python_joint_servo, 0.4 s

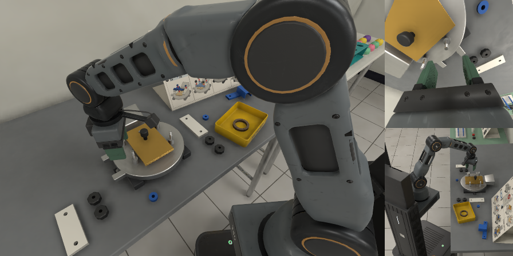R joints 30 24 96 0 59 -34, 465 -238 125, 1 -1 -100, -6 100 -1, 55. Torso joints 456. Base. Camera 311 108 529, -8 -70 -71, -100 9 2
arm.servo_j([0.531, 0.416, 1.684, -0.003, 1.035, -0.588])
arm.gripper.move(0.055)
torso.move(0.456)
base.move(0.000, 0.000, 0.000)

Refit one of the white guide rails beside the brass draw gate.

arm.servo_j([0.338, 0.510, 1.618, 0.006, 1.008, 0.096])
